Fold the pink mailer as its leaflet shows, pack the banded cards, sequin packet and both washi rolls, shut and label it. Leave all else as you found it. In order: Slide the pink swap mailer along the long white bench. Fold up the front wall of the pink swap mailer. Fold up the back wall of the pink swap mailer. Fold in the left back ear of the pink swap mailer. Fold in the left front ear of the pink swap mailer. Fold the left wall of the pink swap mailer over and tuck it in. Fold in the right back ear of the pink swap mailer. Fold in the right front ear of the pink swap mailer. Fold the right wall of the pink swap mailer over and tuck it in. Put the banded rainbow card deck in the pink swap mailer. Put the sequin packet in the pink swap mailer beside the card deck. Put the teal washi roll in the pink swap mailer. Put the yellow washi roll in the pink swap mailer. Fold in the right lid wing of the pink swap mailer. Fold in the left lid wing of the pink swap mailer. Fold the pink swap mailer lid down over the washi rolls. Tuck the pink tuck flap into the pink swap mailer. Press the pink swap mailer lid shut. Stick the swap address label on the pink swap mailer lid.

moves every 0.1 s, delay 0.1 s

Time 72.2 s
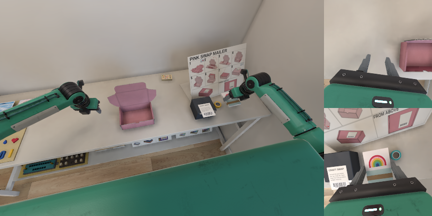C555 R597663384491594533597500525075e636618280 L408659357495597524600504505045e355589272 E488555

R445500492500501500500
R446500492
R445499492
R445499492
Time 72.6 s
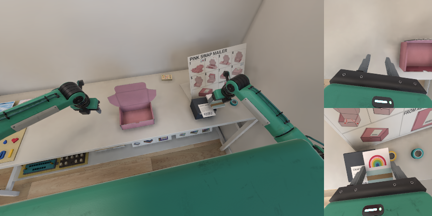C555 R573663381492594533597500523075e626626285 L408659357495597524600504505045e355589272 E488555

R445499492
R446499492
R446499491
R447500491500501500500
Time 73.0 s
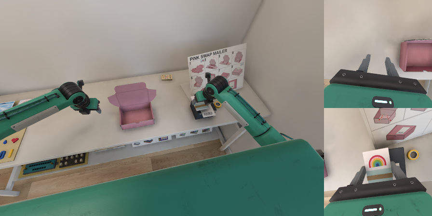C555 R550663378492594533597500523075e613634291 L408659357495597524600504505045e355589272 E488555

R445500491
R445499492
R446499492
R446500492
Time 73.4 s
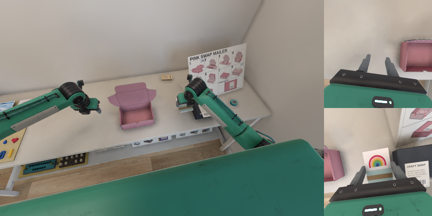C555 R527664374492594533597500522075e597640297 L408659357495597524600503505045e355589271 E488555

R446500492
R447500492501501500500
R447500492
R447501493
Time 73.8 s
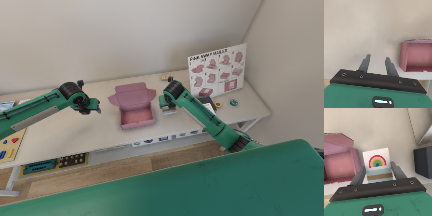C555 R503664371493594533598500521075e578644301 L408659357495597524600503505045e355589271 E488555

R446503493
R447503494
R447503494
R450504495
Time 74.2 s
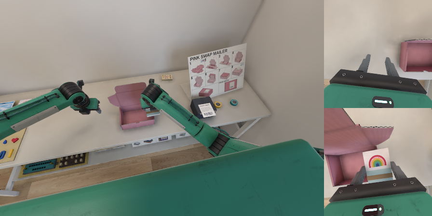C555 R480666369493594533598500521075e559644304 L408659357495597524600503505045e355589271 E488555

R462512496
R477520498
R490531500
R498537502
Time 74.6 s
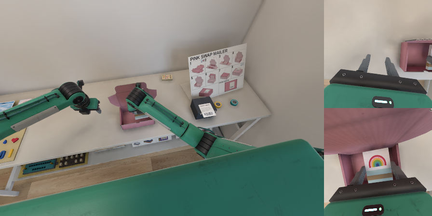C555 R468675368493594533598500521075e550643303 L409659357495597524600503505045e356589272 E488555

R502532501
R502521500e502501499
R502512499 L501499499
R501506500
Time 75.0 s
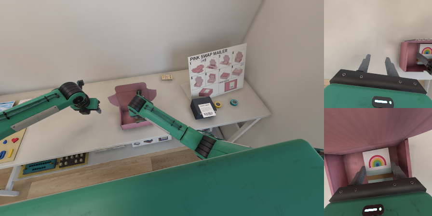C555 R468685369492594533598500521075e550644301 L408659357495597524600503505045e356589271 E488555

R501503499
hold
hold
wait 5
R502500498 L502499498 B501501500
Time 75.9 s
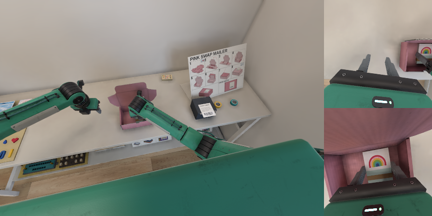C555 R467686369492594533598501521075e550645301 L408659357495597524600503505045e355589272 E488555

R503500497 L503499497 B502501500
R504500496 L503499496 B503501500
R505500495 L504499495 B505502500
R506500494 L505498494 B506503500
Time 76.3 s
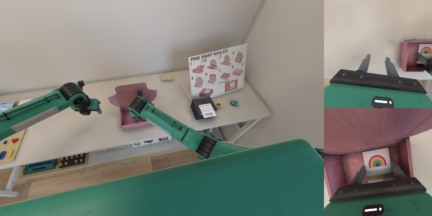C555 R468686368492594533598501521075e551645300 L409659356495597524600503505045e355589271 E488555

R506500494 L505499494 B507504500
R507500493 L506499493 B507504500
R507500492 L507499492 B508504500
R508500491 L508499491 B510505500
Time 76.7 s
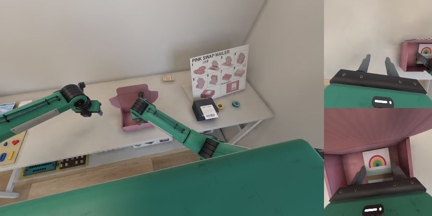C555 R471686365492594533598501522075e554646298 L412659353495597524600503505045e355590270 E488555

R509500490 L509499490 B511506500
R509500490 L509499490 B511506500
R510500489 L509499489 B512506500
R511500488 L511498488 B513506500
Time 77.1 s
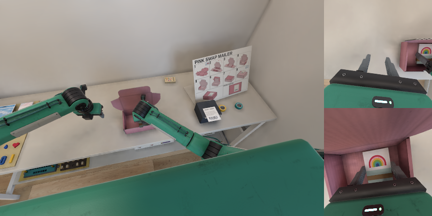C555 R474686361492594533598501522075e558648295 L415659349495597524600503505045e355591270 E488555

R511500488 L511499488 B513507500
R511500488 L511499487 B514507500
R511500487 L511499487 B514507500
R511500487 L512499487 B515507500
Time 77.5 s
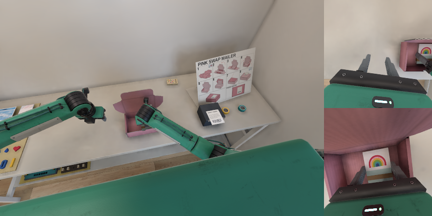C555 R479686356492594533598501522075e563650292 L419659343495597524600503505045e355592269 E488555

R512500486 L512499486e501500502 B515508499
R512500486 L511499486 B515508500
R512500486 L511499486 B515508500
R512500486 L512499486 B515508500
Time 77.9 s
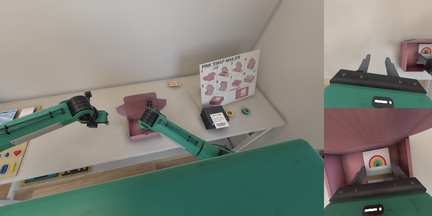C555 R483686350492594533598501522075e568651287 L424659338495597524600503505045e355592268 E488555

R512500486e513500494 L513499486 B516508500
R512500487 L512500486 B515507500
R512500487 L512500486 B515507500
R512500487 L511499487 B514508500
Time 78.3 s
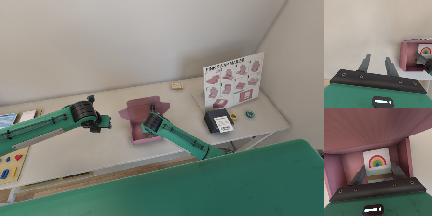C555 R488686344492594533598501522075e574652284 L429659332495597524600503505045e355594268 E488555

R511500487 L511498487 B514508500
R510500487 L510499487 B514507500
R510500488 L510500488 B513506500
R510500489 L510499489 B513506500
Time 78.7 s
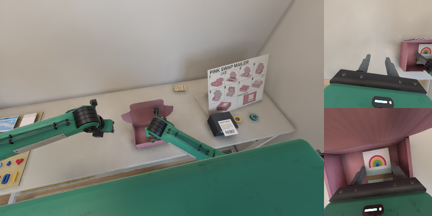C555 R492686339492594533598501522075e578652280 L433659327495597524600503505045e356595268 E488555

R510500489 L510499489 B512506500
R509500490 L509499490 B511506500
R508500491 L508499490 B510505500
R507500492 L507499491 B510505500
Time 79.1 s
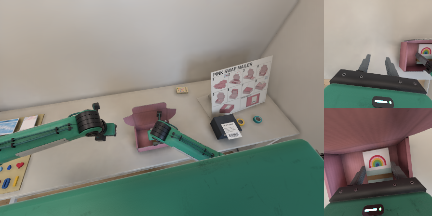C555 R496686335492594533598501521075e582652277 L436659323495597524600503505045e357597269 E488555

R506500493 L507499492 B508504500
R506500494 L506499493 B507504500
R505500494 L505499494 B506503500
R505500494 L505499494 B506503500
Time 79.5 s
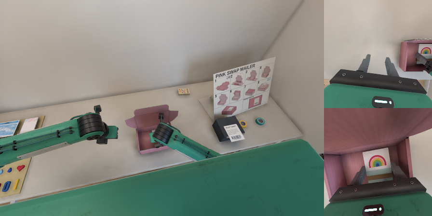C555 R498686333492594533598501521075e584652275 L439659320495597524600503505045e358598269 E488555

R503500496 L504500496 B504502500
R503500497 L503500497 B503502500
L502499497
Le500497503
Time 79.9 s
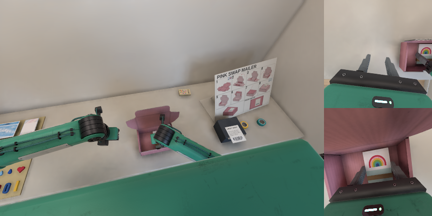C555 R499686331492594533598501521075e586652274 L440659319495597524600503505045e358599269 E488555

hold
hold
hold
R501499499500500500510
hold
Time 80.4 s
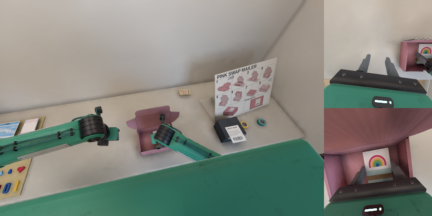C555 R499686331492594533598501521081e585652274 L440659319495597524600503505045e358598270 E488555

hold
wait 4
R500498500
R500492500
R500473499
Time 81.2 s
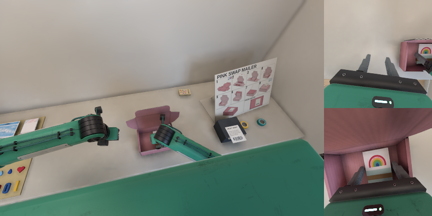C555 R499685331492594533598501521085e585652274 L440659319495597524600503505045e358598270 E488555

R502456499
R509457500
R518469502499500500500
R534482503497500499500
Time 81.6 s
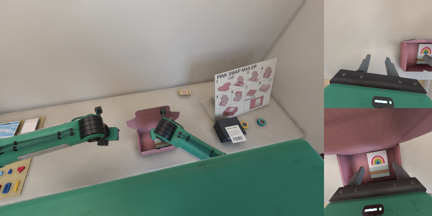C555 R501670332492594533598501521085e585651278 L440659319495597524600503505045e358598270 E488555

R549491504496501499500
R556495505495501499500e545485496
R557496505495501499500
R557496506496501498500
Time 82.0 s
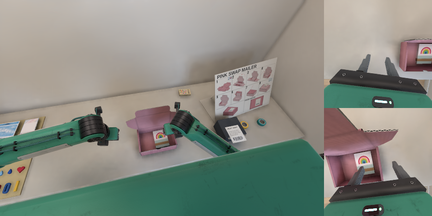C555 R521666334493596527598501521085e603646276 L439659319495597524600503505045e358598270 E488555

R555496508496503498500
R548495520496511499500
R538495532497521499500
R522496542498528499500
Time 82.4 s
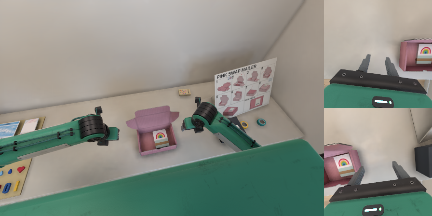C555 R542664341497598522600501509085e613640275 L439659319495597524600504505045e357598270 E488555

R508496548499533499500
R499497552500535499500
R495497552501534499500
R493497552501534499500
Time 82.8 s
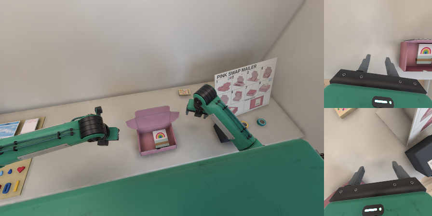C555 R546663362508598518592500462085e596645288 L439659319495597524600504505045e358598269 E488555

R491497553501533499500e455497542
R489497554501532500500
R489497554502531499500
R488497553502531499500
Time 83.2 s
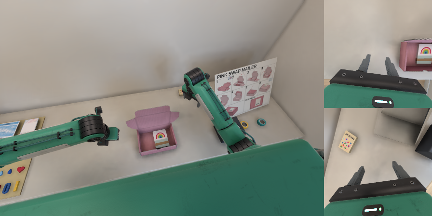C555 R543663384515598512564499423085e576642305 L440659319495597524600504505045e358598269 E488555

R488497553501531499500
R488497554501531500500
R489500551502529499500
R494510536502521499500
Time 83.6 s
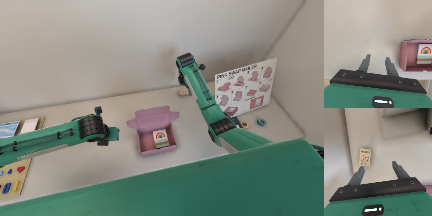C555 R538662407520598504523499403085e558629323 L440659319495597524600504505045e358598269 E488555

R499519521501513499500
R502519510501507500500
R502511505502503500500
R500504502
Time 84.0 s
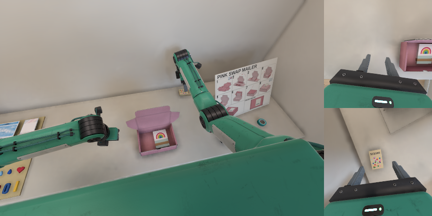C555 R538670416521598500505499400085e554625327 L440659318495597524600503505045e358598269 E488555

hold
hold
R500499499500500500500
hold
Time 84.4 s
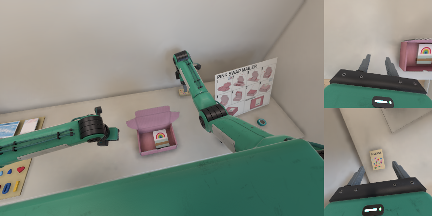C555 R538670416521598501505500400085e554625327 L440659319495597524600503505045e358598269 E488555

R501499499
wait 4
R502500500
hold
hold
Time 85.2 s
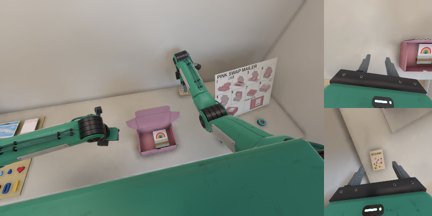C555 R538671417521598501505500400085e554625327 L440659319495597524600503505045e358598269 E488555

hold
R503517500500499500490
R505534501500498500500
R506535500
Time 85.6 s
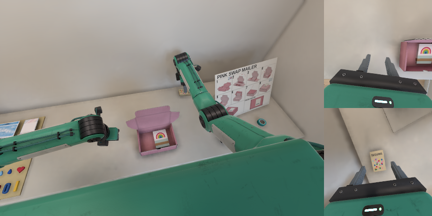C555 R539678417521598501506499400075e554625327 L440659319495597524600503505045e358598269 E488555

R506525500
R504515499
R503508499
R501503499
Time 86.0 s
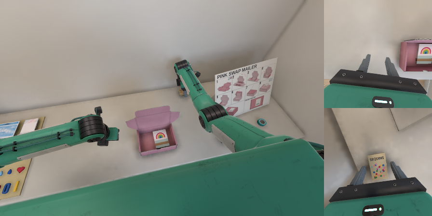C555 R540686417521598501507500400075e554625327 L440659319495597524600503505045e358598269 E488555

hold
hold
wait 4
R501499499500500500466
hold
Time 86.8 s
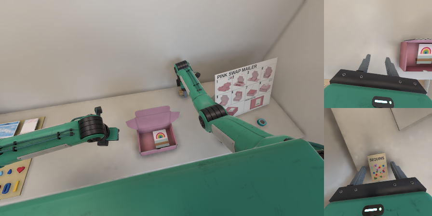C555 R540687417521598501507500400071e554625327 L440659319495597524600503505045e358598269 E488555

hold
hold
hold
hold
R501499499500500500492
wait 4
R500476499e505497502
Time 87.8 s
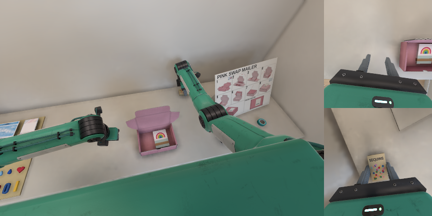C555 R541687417521598501507500400048e554625327 L440659319495597524600503505045e358598269 E488555

R500453498e508498502
R501444494500497500500e509500500
R502449487500493500500e510504496
R503466477500488500500e515512488
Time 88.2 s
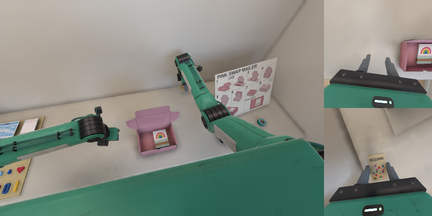C555 R541668416521598503510500400048e558626326 L440659318495597524600503505045e358598269 E488555

R505484468499483500500
R505495464499481500500
R505499464499481500500
R505501464499481500500
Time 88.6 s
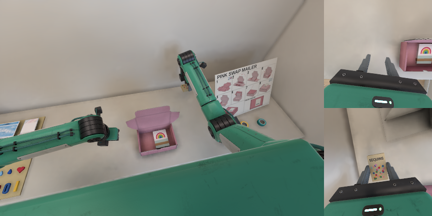C555 R542662403520598508534501406048e568636315 L440659319495597524600503505045e358598269 E488555

R505501464499480500500
R504501463499480500500
R505500464499480500500
R505500464499480501500
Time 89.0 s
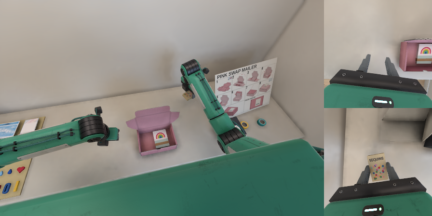C555 R544663388517598513559500420048e578642303 L440659319495597524600503505045e358598269 E488555

R504500464499481501500e528506476
R504501464500481500500
R505501465500480500500
R504501465499480500500
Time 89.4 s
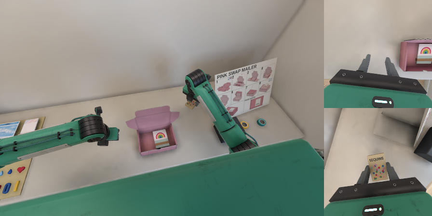C555 R546663373513598517580500440048e590645292 L439659319495597524600503505045e358598269 E488555

R503500467499481500500
R502500468500481500500
R502500469500481500500
R501501470499481500500
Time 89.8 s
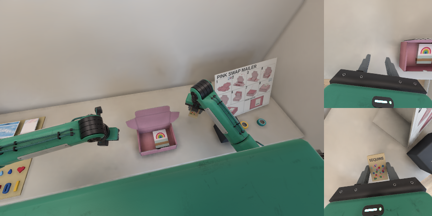C555 R547663360507598520594500466048e601644283 L439659319495597524600503505045e358598269 E488555

R501501471499481500500
R501501471500481501500
R500501471500481501500
R497501470499480500500
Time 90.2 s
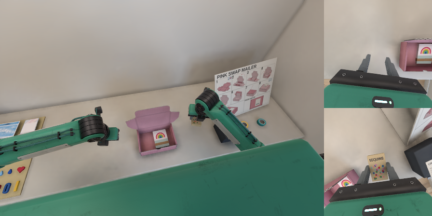C555 R547664347501598521600500494048e612641275 L439659319495597524600503505045e358598269 E488555

R491501470499481500500
R474501475500486500500
R457502480500491500500
R447502486
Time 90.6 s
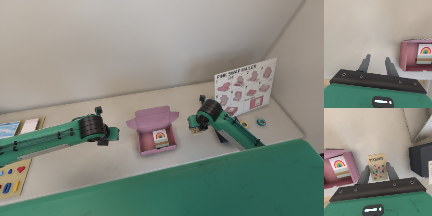C555 R539665336496598521598500518048e610642274 L439659319495597524600504505045e357598270 E488555

R445502490
R445501492
R446501492
R446501491
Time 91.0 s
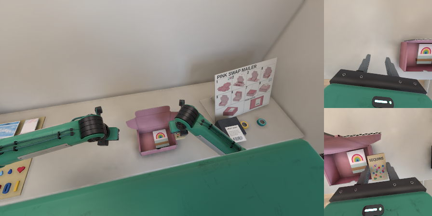C555 R516666332496598520598500520048e590650280 L440659319495597524600503505045e358598270 E488555

R445502491
R445502492e453506512
R447503492
R460508494
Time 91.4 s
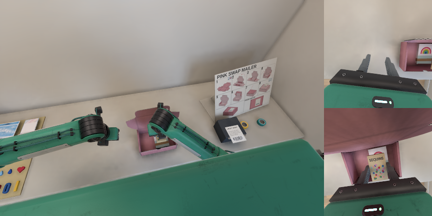C555 R492667329497598520598499519048e569652284 L440659319495597524600503505045e358598270 E488555

R473516496
R487529499
R497537501
R501533501
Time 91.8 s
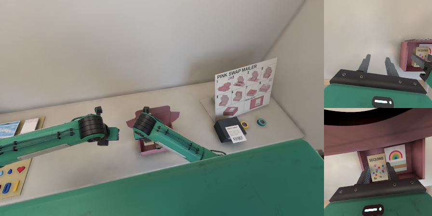C555 R482676328497598520598500519048e565653282 L440659319495597524600503505045e358598270 E488555

R502522501
R501513500
R501507499
R501505499
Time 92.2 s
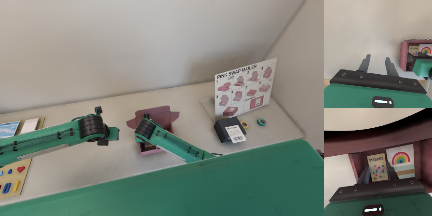C555 R481685329497598520598499519048e565654281 L440659319495597524600503505045e358598270 E488555

hold
hold
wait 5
R501505500 L501499501 B499500500
R500505502 L500499502 B498500500
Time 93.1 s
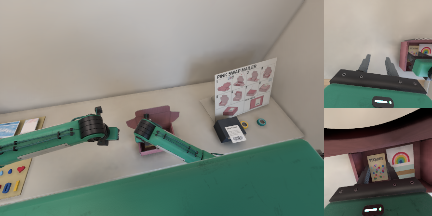C555 R481685329497598520598499519048e565654281 L440659319495597524600503505045e358598270 E488555

R500505503 L500499503 B496500500
R500505505 L500499504 B495500500
R499505506 L500499506 B493500500
R499505507 L500499507 B492500500
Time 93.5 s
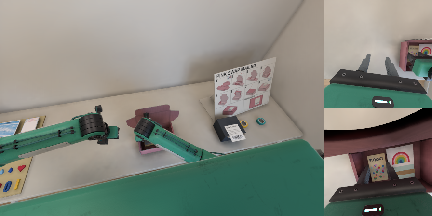C555 R481685331498598520598498519048e564653282 L439659321495597524600503505045e358598271 E488555

R499505508 L499499508 B491500500
R499505509 L499499509 B491500500
R499505510 L499500511 B490500500
R498505511 L499500512 B488500500
